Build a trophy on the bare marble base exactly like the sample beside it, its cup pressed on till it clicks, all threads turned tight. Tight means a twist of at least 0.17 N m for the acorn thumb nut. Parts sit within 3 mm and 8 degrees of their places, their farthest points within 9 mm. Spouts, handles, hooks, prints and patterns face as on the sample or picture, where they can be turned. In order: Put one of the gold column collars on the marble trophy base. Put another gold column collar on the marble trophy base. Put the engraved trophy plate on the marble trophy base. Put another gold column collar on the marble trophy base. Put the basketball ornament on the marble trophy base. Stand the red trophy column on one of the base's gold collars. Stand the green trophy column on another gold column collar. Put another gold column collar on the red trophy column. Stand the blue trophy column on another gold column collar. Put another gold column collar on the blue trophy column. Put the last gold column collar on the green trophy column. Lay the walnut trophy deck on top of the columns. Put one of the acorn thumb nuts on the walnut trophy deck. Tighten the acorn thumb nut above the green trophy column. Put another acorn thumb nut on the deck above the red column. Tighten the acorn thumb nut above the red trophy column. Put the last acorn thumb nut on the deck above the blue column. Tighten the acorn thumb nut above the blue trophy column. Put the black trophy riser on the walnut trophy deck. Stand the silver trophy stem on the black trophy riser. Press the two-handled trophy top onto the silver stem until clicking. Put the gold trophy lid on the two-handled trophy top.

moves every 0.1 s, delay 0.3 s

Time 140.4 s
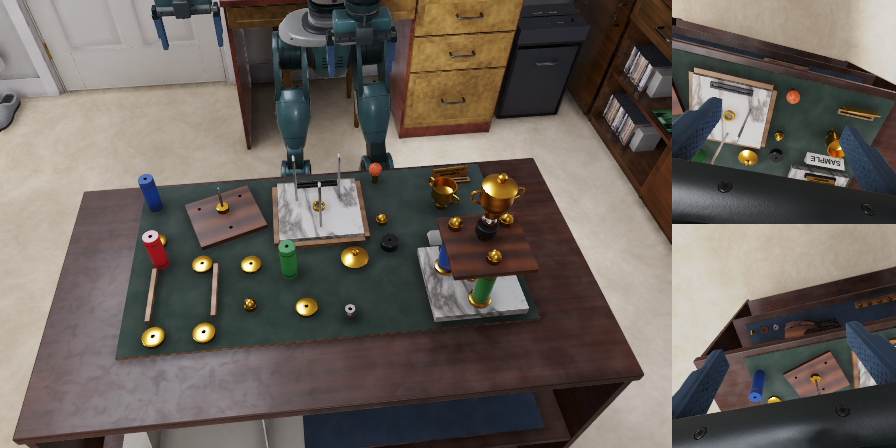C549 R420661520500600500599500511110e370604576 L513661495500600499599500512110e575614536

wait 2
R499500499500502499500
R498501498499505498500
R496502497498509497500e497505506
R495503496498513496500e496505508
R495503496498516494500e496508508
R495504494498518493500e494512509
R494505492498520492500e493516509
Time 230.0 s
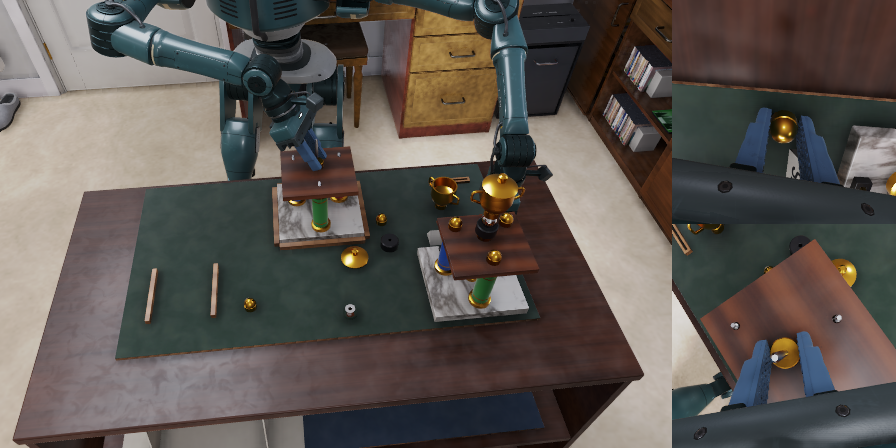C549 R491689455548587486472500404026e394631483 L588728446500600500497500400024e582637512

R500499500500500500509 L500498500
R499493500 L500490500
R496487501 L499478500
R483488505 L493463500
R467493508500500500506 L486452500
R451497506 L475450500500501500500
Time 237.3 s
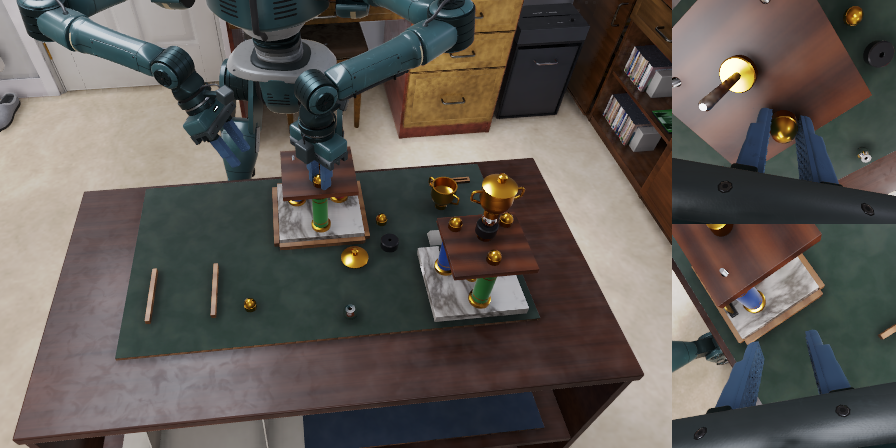C549 R451685454548586486472500404041e358630495 L492690441500600500572500431023e554628482

L500499499500451500500e499496500
L499499500499448500500
L499500500499447500500
L500500500500447500500
L501500500500446500500
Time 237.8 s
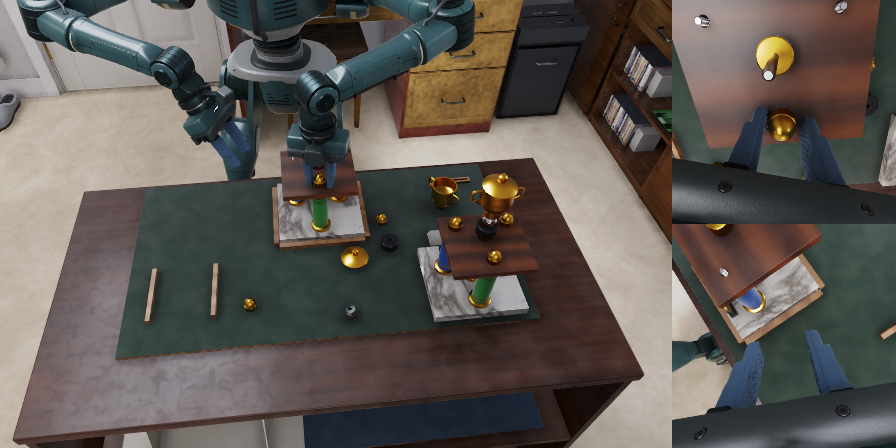C549 R451685454548586486472500404041e358630495 L492691440500600500600500490031e553627482

L500500500500447500500e499495500
L500500500500446500500
L500499500500446500500
L500500500500447499500
L500500500500446499500
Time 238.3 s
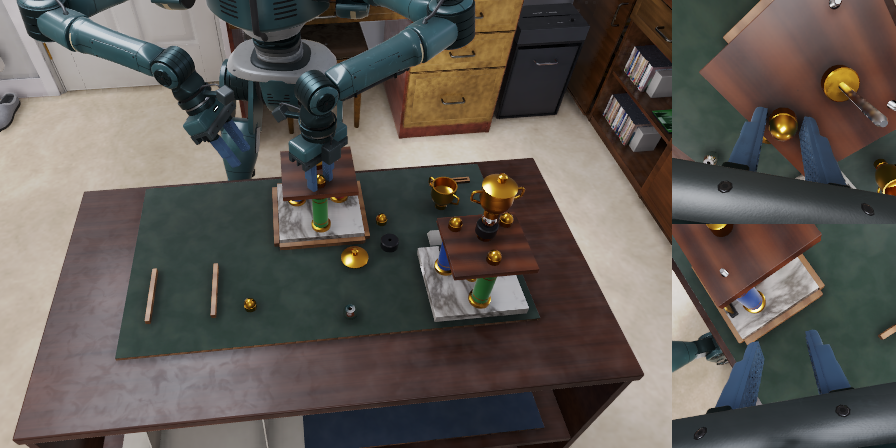C549 R451685454548586486472500404041e358630495 L492691440500600500570500571031e553626482

L500500500500446500500e499496500
L500500500500447500500
L500500500500446500500
L500500500500446499500
L500500500500446499500
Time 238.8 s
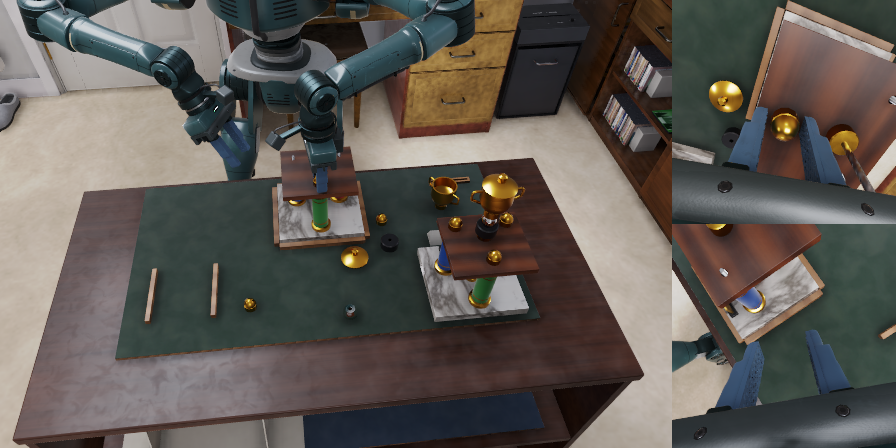C549 R451685454548586486472500404041e358630495 L492690440500600500468500595031e553625482

L500500500499447499500e498494500
L500500500499446500500
L500499500500446500500
L501500500500446500500
L500500500500446499500e498495500
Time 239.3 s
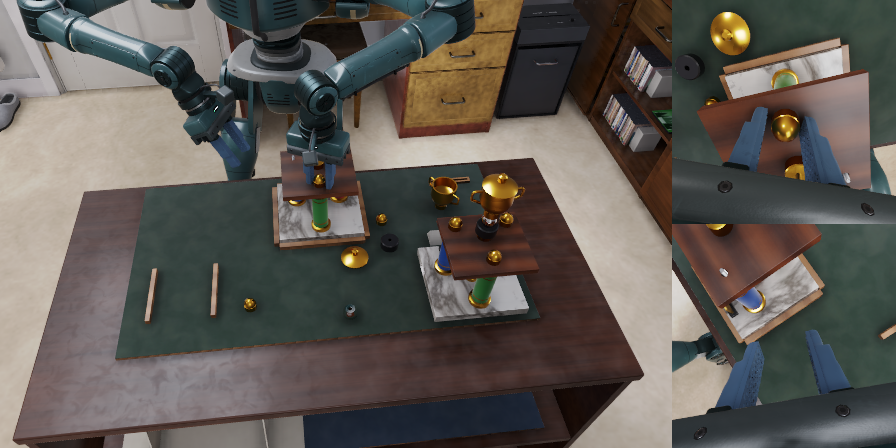C549 R451685454548586486472500404041e358630495 L492690440500600500403500525031e553623482

L500500500500447500500
L500500500500447500500
L500500500500446500500
L500500500500446499500e497493500
L500500500500447499500
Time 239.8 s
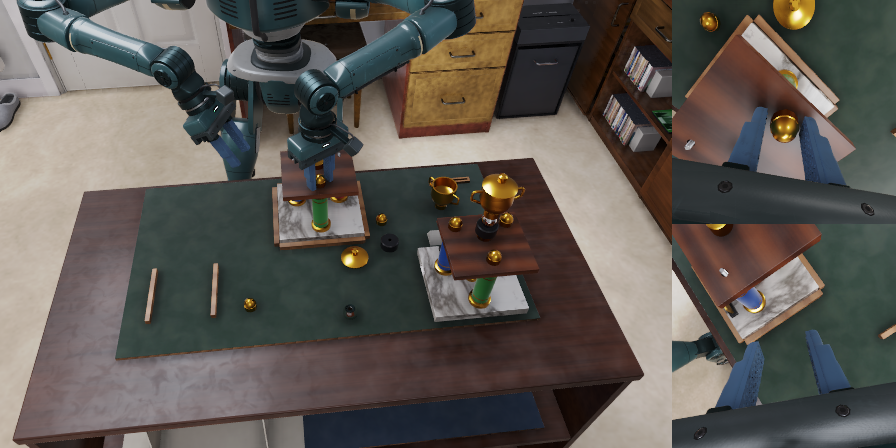C549 R451685454548586486472500404041e358630495 L492690440500600500427500431031e552621483

L500500500500452500500
L500500500500459500500
L500500500500476500500
L500500500500492500500
L500500500
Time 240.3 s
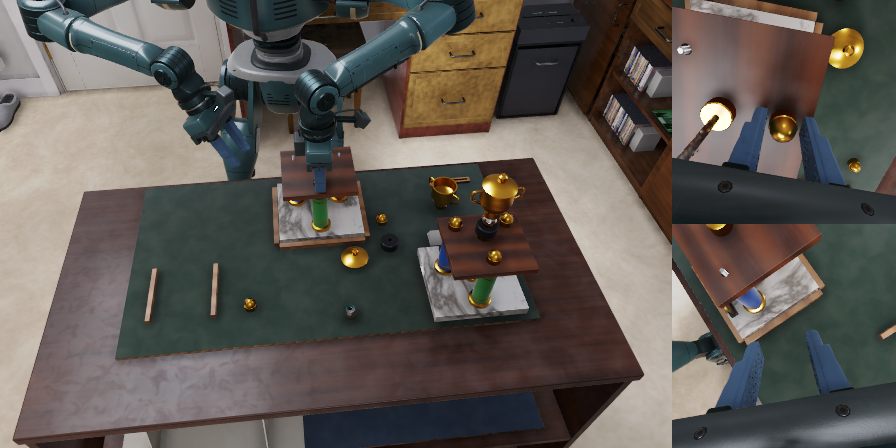C549 R451685454548586486472500404041e358630495 L492690440500600500513500401031e552619483

L500500500500500500480
hold
hold
hold
hold
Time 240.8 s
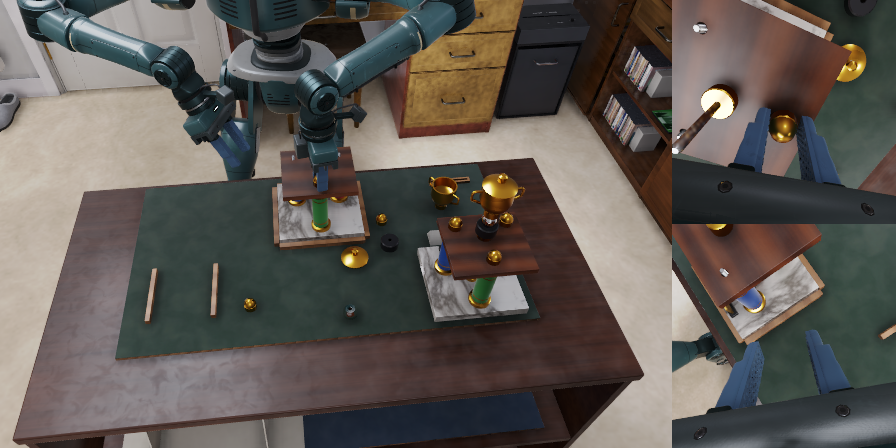C549 R451685454548586486472500404041e358630495 L492690441500600500527500404024e551618483

hold
L500500499500517500500
L500500499500534500500
L500500499500545500500
L500500500500550500500e501502500
L500500500500552501500
L500500500500553501500
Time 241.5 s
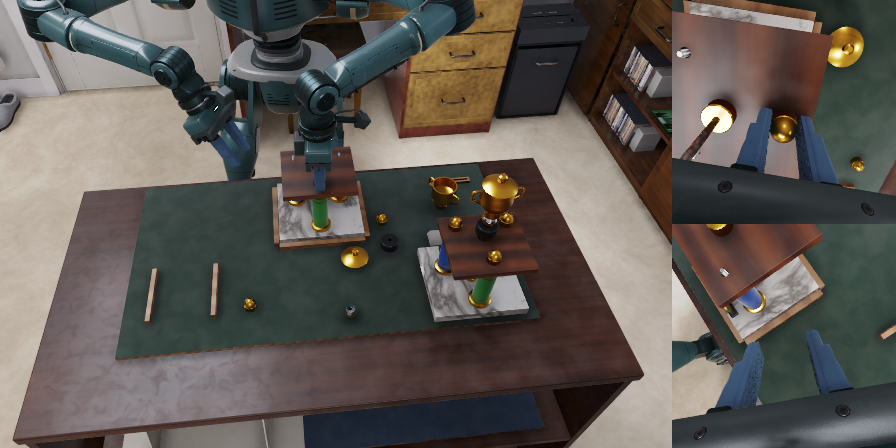C549 R451685454548586486472500404041e358630495 L492690440500600500494500400023e552619483

L500500500500554500500
L500500501500554500500e501502500
L500500501501553501500
L501500501501553501500
L501500501500553501500
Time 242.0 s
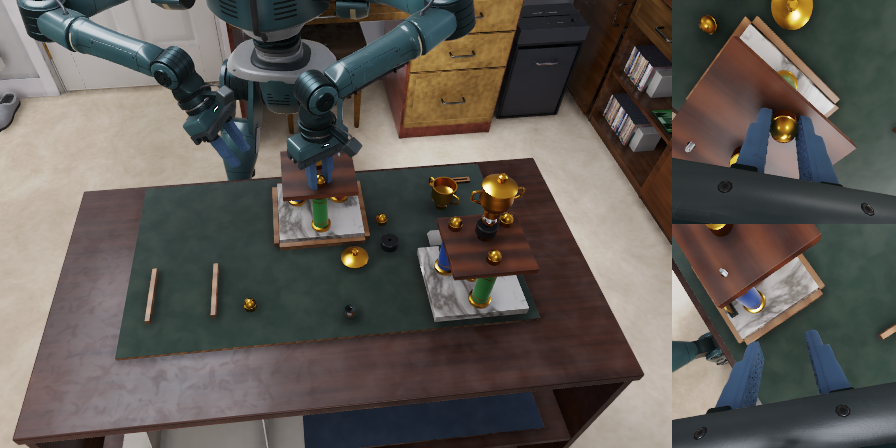C549 R451685454548586486472500404041e358630495 L492690440500600500414500449023e552622482

L501500501500553501500
L501500501501553500500e500501500
L501500501501553500500
L502500501501553501500
L502500501501552501500
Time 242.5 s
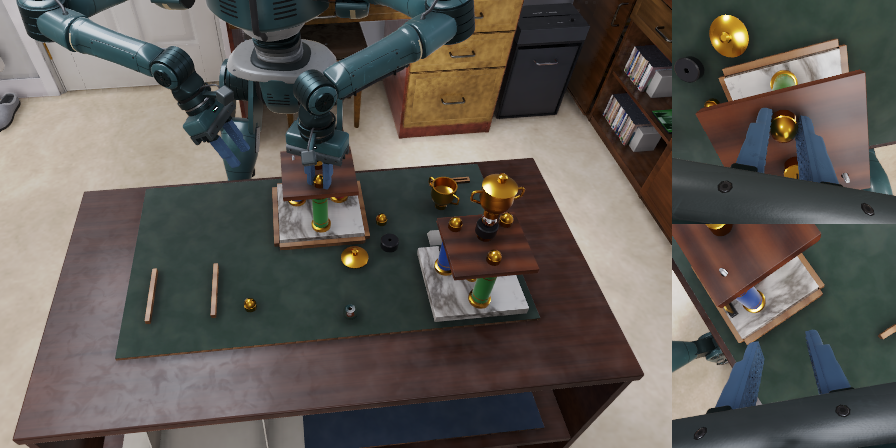C549 R451685454548586486472500404041e358630495 L492690440500600499410500544023e553624482

L502500501501553500500e502501501
L502500500501553500500
L502500500501552500500
L502500500501553500500
L502500500501554500500
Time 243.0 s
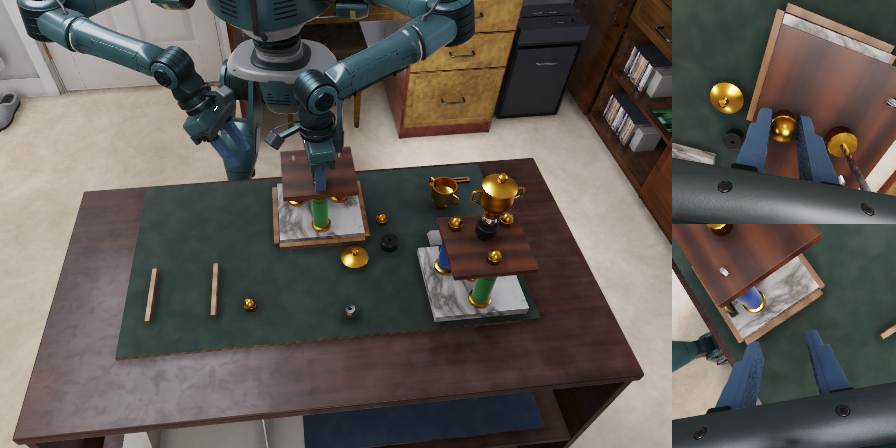C549 R451685454548586486472500404041e358630495 L492690440500600499478501598023e553625482

L502500499501552500500e500500500
L502500499501553500500
L502500499500553500500
L501500499500553500500
L501500499500553500500
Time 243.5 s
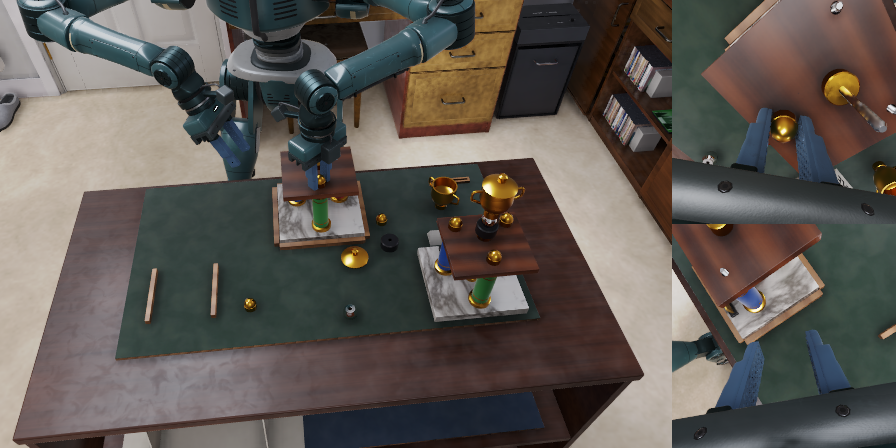C549 R451685454548586486472500404041e358630495 L492691441499600500569500572023e554626482

L501500499500553500500e500500500
L501500499500552500500
L500500499500547500500
L500500499500540501500
L500500499500524501500
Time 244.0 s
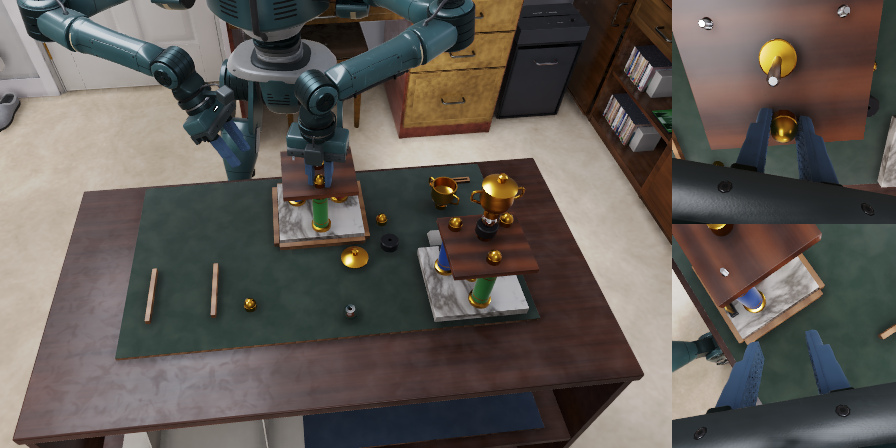C549 R451685454548586486472500404041e358630495 L492691441500600500596500472023e554628482

hold
L499500499500501500500
hold
hold
L500500499500487500510
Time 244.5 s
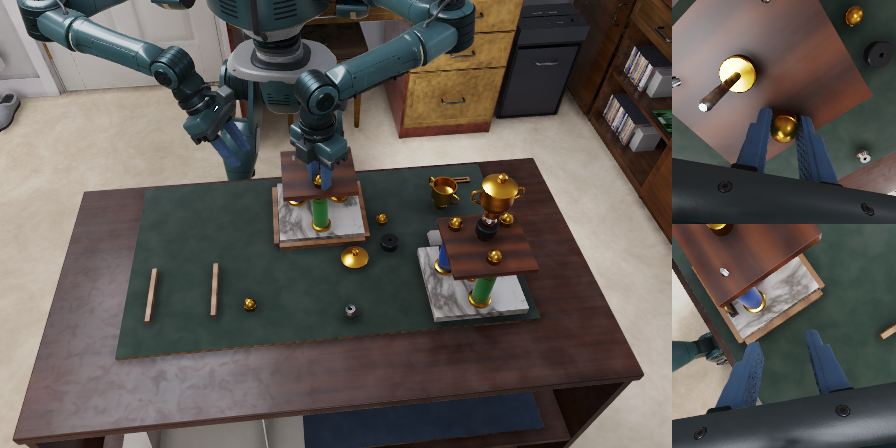C549 R451685454548586486472500404041e358630495 L492691441501600500572500431023e554628482

L500500499500472500508e499495500
L500500499500458500500
L499500500500450500500
L500500501500447500500
L500500501500447500500
L500500500500447500500
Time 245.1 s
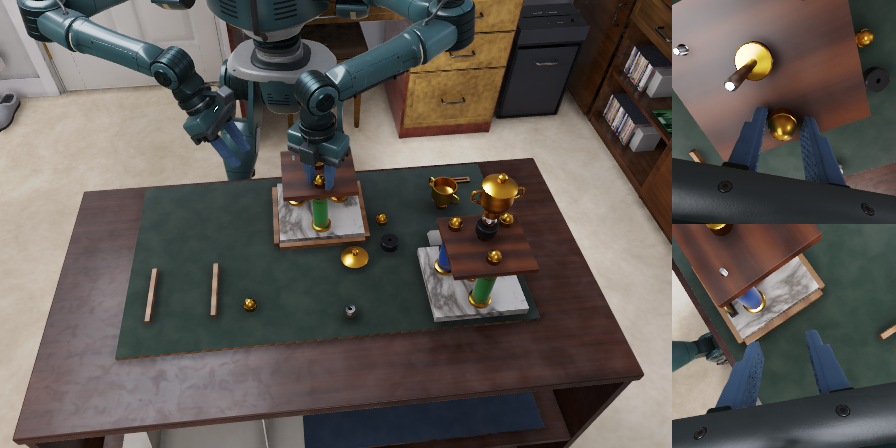C549 R451685454548586486472500404041e358630495 L492691440500600500588500453031e554627482

L500500500500446500500e499495500
L500500500500446499500
L500500500500446499500
L500501500500446500500
L500500500500446500500
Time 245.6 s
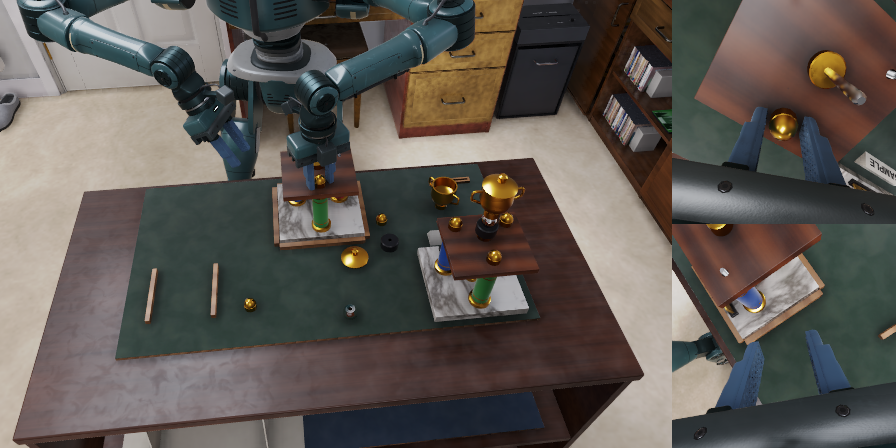C549 R451685454548586486472500404041e358630495 L492691440500600500583500556031e554626482

L500500500500447500500
L500500500500446499500e499496500
L500500500500446499500
L500500500499446500500
L500500500499447500500e500495501
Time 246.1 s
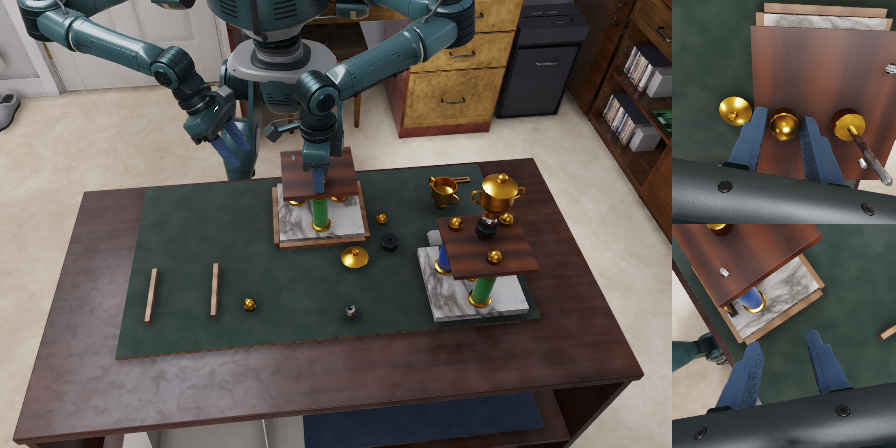C549 R451685454548586486472500404041e358630495 L492691440500600500498500600031e553626482

L500500500500446500500
L500499500500447499500
L500500500500446499500
L500500500500446500500
L500500500500446500500e499496500
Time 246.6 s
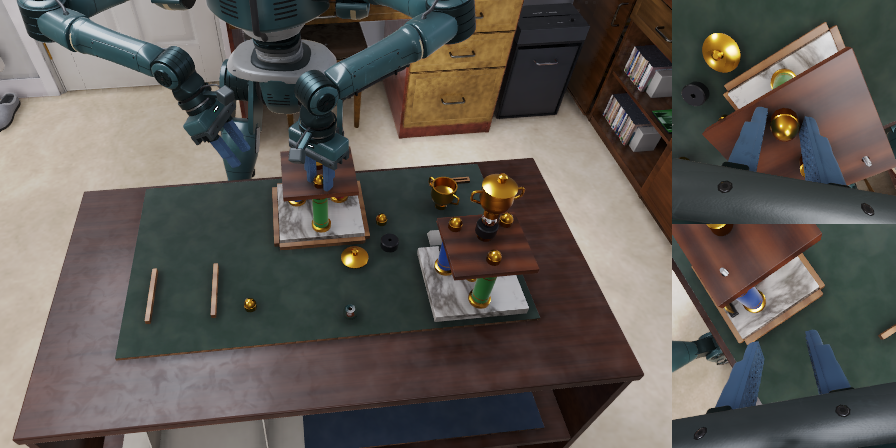C549 R451685454548586486472500404041e358630495 L492691440500600500414500552031e553623483

L501500500500447499500
L500500500500447499500
L500500500500447500500e499493501
L500500500500447500500
L500500500500446500500
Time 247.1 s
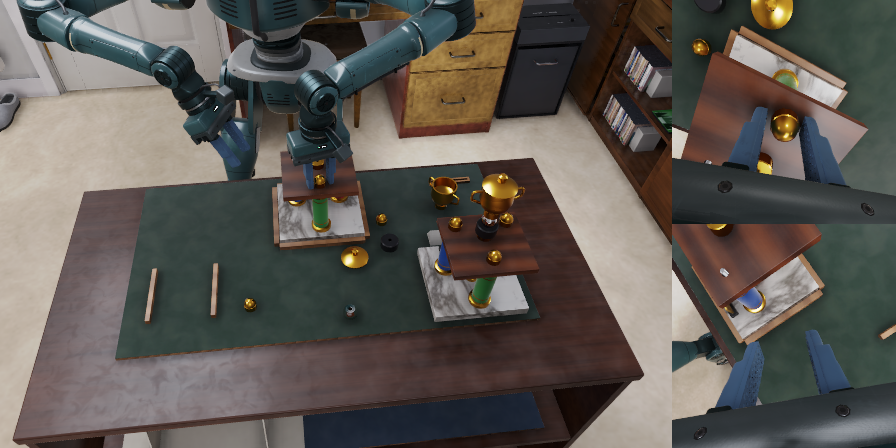C549 R451685454548586486472500404041e358630495 L492691440500600500410500456031e552622483

L500500500500447499500
L500499500500452499500
L500500500500459500500
L500500500500476500500
L500500500500491500500
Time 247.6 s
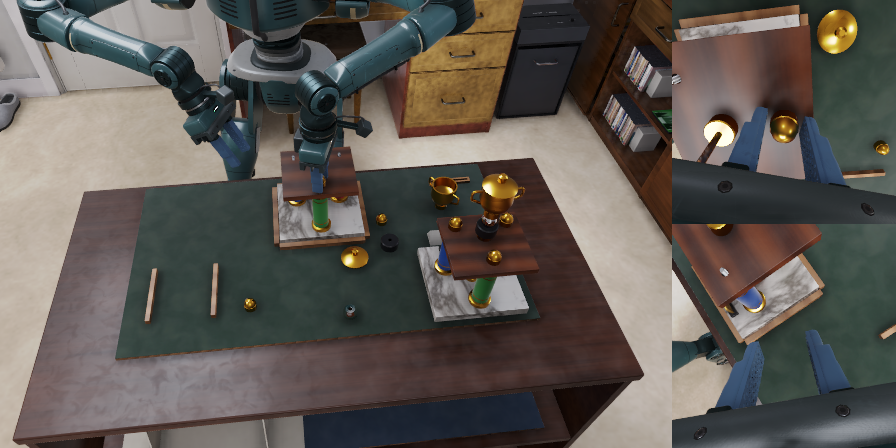C549 R451685454548586486472500404041e358630495 L492691440500600500488500401031e552619483

hold
L500500500500500500480
hold
hold
hold
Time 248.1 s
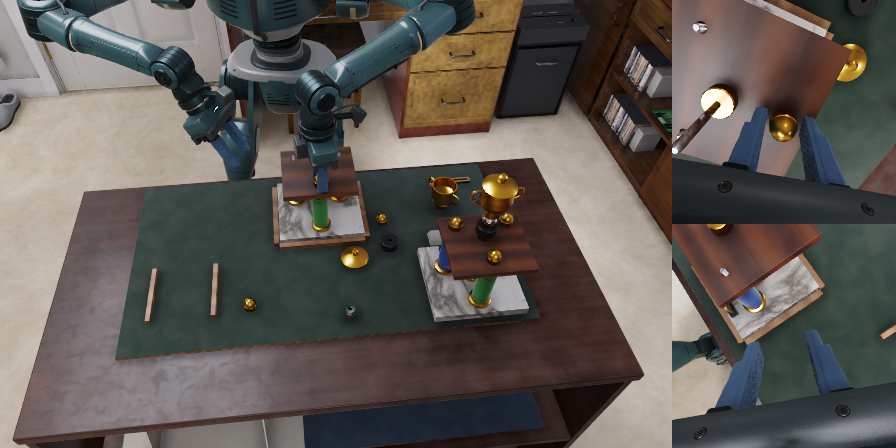C549 R451685454548586486472500404041e358630495 L492691440500600500527500404031e552619483

hold
hold
L500500500500517500500
L500500500500534500500
L500500500500545500500
L500501500500550500500e501502500
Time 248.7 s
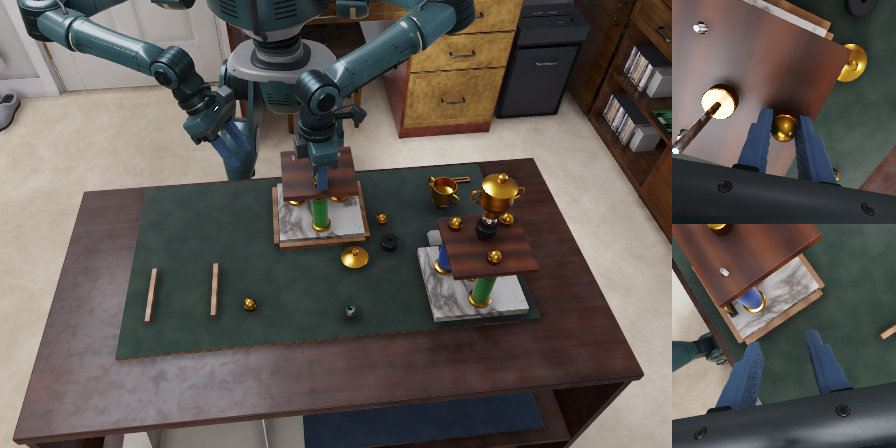C549 R451685454548586486472500404041e358630495 L492691441500600500524500403022e552619483

L500501500500553501500
L500501500500553501500
L500501500500553500500
L500501500500553500500
L500501501500554500500e501503500
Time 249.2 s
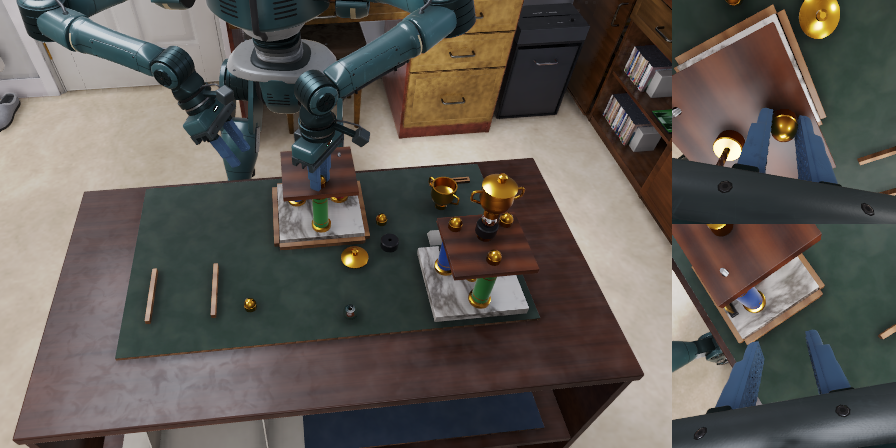C549 R451685454548586486472500404041e358630495 L492691440500600500440500420022e552620483

L500501501500552500500
L501501501501552500500
L501501501501553500500
L501501501501554501500e500500500
L501501501501553501500
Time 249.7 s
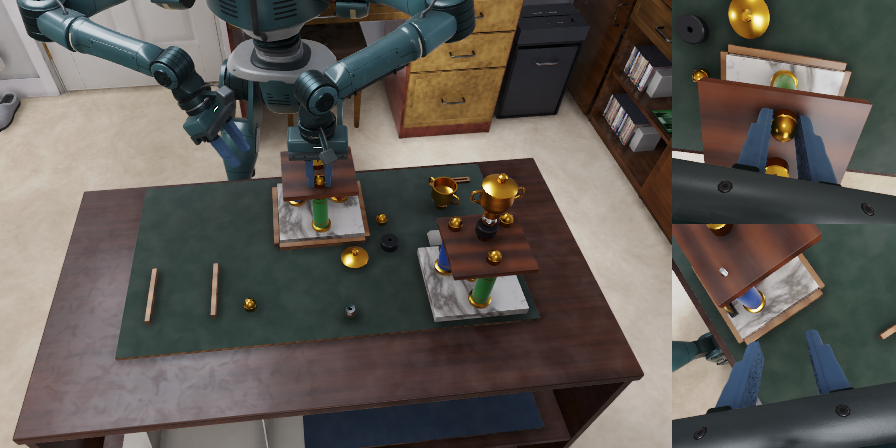C549 R451685454548586486472500404041e358630495 L492691440500600499400500506022e553623482

L501501501501553500500
L501501501501553500500
L501501500501554501500
L501501500501553501500
L501501500501552500500
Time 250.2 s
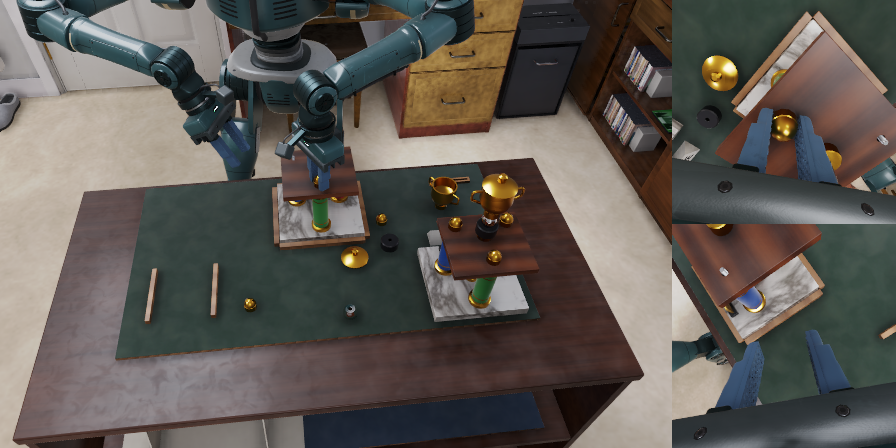C549 R451685454548586486472500404041e358630495 L492691440500600500450500587022e553624482

L501501500501553500500e500500500
L501501500501554500500
L501501500501552500500
L501501500501553500500
L501501499501554500500
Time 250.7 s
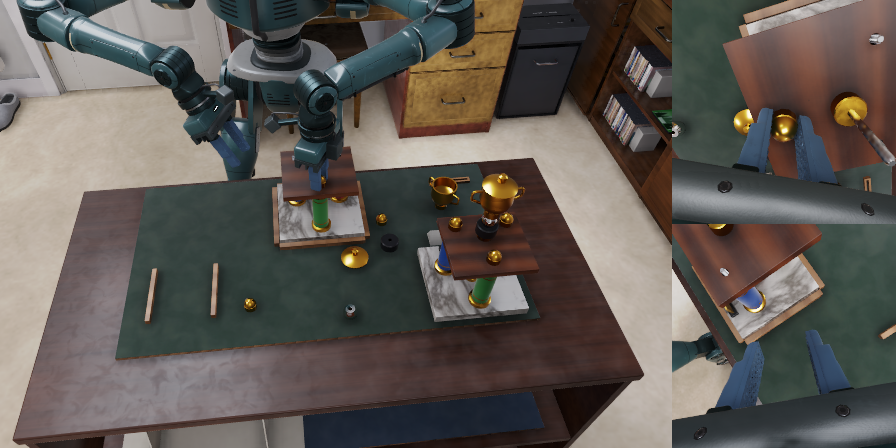C549 R451685454548586486472500404041e358630495 L492691441500600500546500589022e553626482

L501501499501554500500e500500500
L501501499500554500500
L501501499500554500500
L500501499500554500500
L500501500500550500500
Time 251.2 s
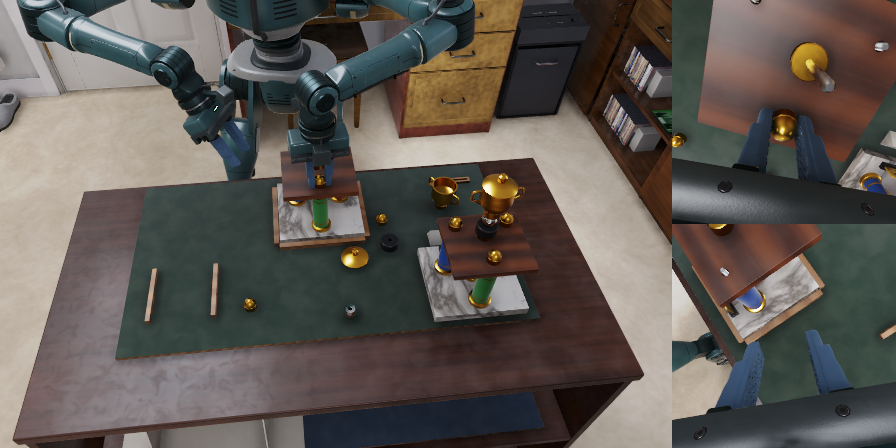C549 R451685454548586486472500404041e358630495 L492691441500600500599500513022e554627482

L501501500500544500500
L501500500500528500500
hold
hold
hold
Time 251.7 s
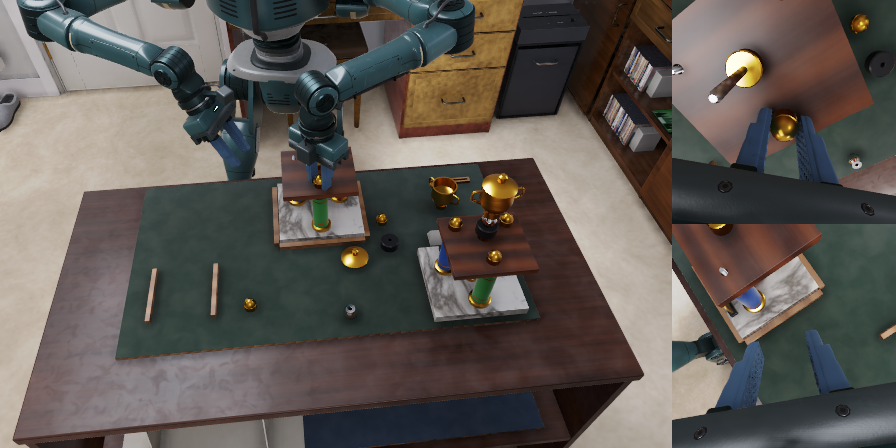C549 R451685454548586486472500404041e358630495 L492691441500600500576500435024e554629482

hold
L500500500500487500510e499495500
L500500500500472500509
L500500500500459500500
L500500500500451500500
L500500500500448499500
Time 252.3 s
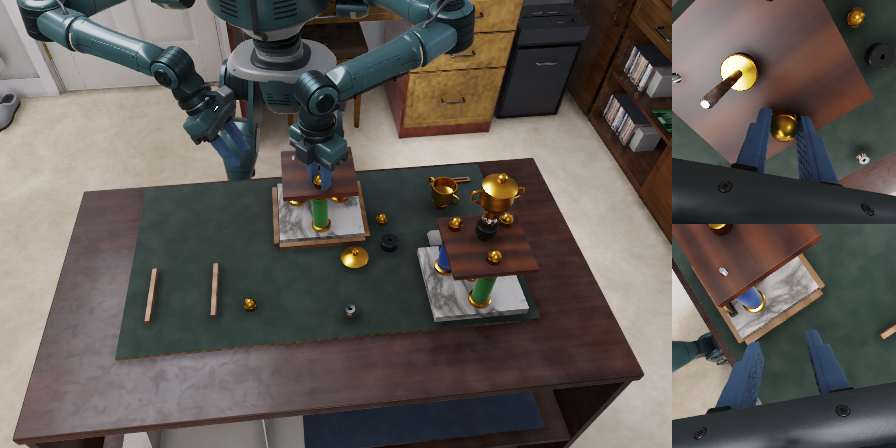C549 R451685454548586486472500404041e358630495 L492691441500600500577500436028e554628482

L499500500500447499500
L499500500499446500500e499496500
L500500500499446500500
L501500500500446500500
L500500500500446500500
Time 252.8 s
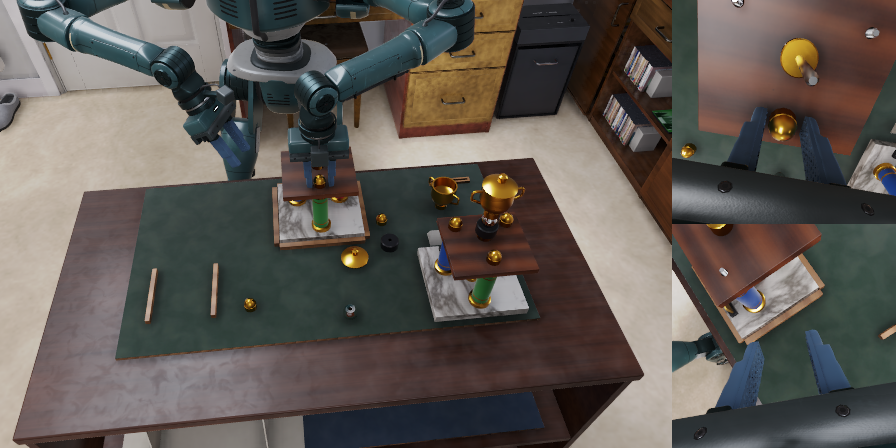C549 R451685454548586486472500404041e358630495 L492691440500600500600500509032e553628482

L500500500500446500500
L500500500500446499500e499495500
L500500500500447499500
L499500500500446500500
L500500500500446500500
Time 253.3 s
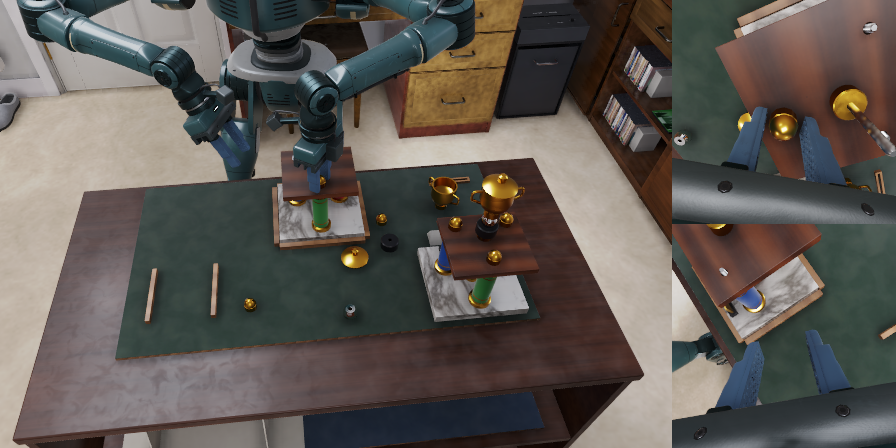C549 R451685454548586486472500404041e358630495 L492691440500600500536500593032e554626482

L501500500500446500500e500495501
L500500500500447499500
L500500500500447499500
L500500500499446500500
L500500500499447500500
